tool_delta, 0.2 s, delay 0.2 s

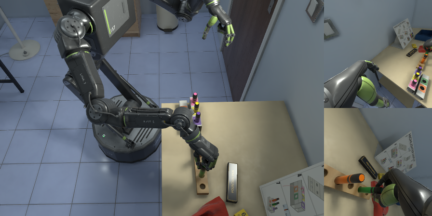R 130 862 347, -11 90 -42, 97 0 -25, 5, tips 15 32 124, 16 62 125, 7 44 69, -10 40 61, -21 40 55. L 212 691 849, -20 90 -38, -88 0 47, 88, tips 15 5 124, 24 -98 125, 6 -98 125, -9 -40 66, -21 -39 60. Base. Camera 967, -2 81 58, 100 3 0

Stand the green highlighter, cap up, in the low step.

R497499495500500500495t501512497i502488496m500500497r500500496l500500498 L500500500500500500501t500500500i500501500m500500500r500500500l500500500 B500500500
